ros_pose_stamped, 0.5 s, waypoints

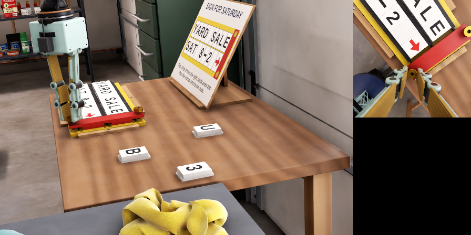R 624 55 61, 0 -1 -100, 70 -71 1, 25. Camera 587 -1341 456, 21 93 -30, 96 -25 -9
pose: {position: {x: 0.6239, y: 0.0554, z: 0.0614}, orientation: {x: 0.925, y: 0.380, z: -0.001, w: 0.003}}
gripper: {position: 0.0245}

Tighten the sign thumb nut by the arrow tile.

pose: {position: {x: 0.6239, y: 0.0553, z: 0.0615}, orientation: {x: 1.000, y: -0.014, z: -0.002, w: 0.002}}
gripper: {position: 0.0000}
